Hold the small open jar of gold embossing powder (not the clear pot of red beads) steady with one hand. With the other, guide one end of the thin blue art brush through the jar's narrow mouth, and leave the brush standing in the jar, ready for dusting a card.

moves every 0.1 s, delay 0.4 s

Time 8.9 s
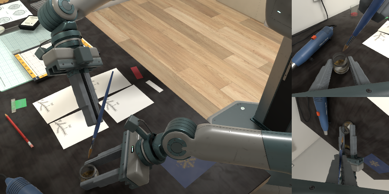C544 R471622359533564431557545569008e492585479 L462657348418557502503500600046e600607332

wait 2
R500507498
R498515495
R496523492
R496526491
R496526492
R496522493
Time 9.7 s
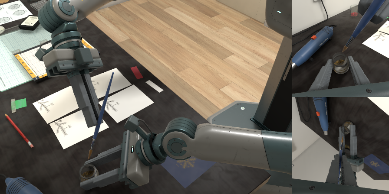C544 R471624359533564430557546569008e492586479 L462657348418557502503500600046e600607332

R496519494
R497516496
R498513497
R498510498
hold
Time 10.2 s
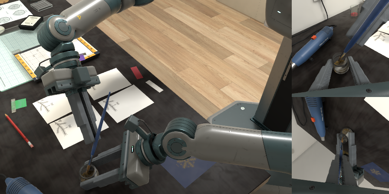C544 R468634355533564431557545569008e495591473 L462657348418557502503500600046e600607332

hold
R501500501
hold
hold
hold
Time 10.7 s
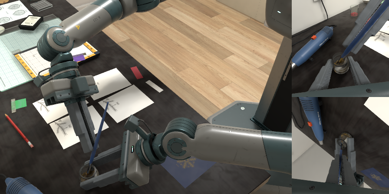C544 R467639353533564431557545569008e497593468 L462657348418557502503500600046e600607332

hold
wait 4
R501499501500500500540
R502499501500500500540
R502498501500500500533
hold
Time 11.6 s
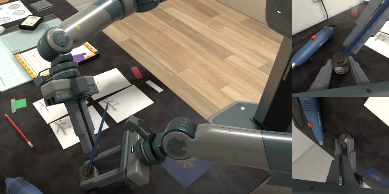C544 R467640353533564430557546569008e497594468 L462657348418557502503500600046e600607332

R501499501
hold
R501499501500500500506
R500495505
R497488511500500500505 L501500501500500500534
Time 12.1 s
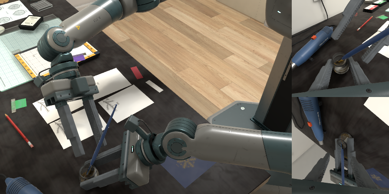C544 R467639353533564431557545569061e497594468 L462657348418557502503500600046e600607332

R492478521
R489469529500500500505 L501499501500500500527
R489461534 L507494501
R490457537500500500505 L515487500
R494456537 L526477499
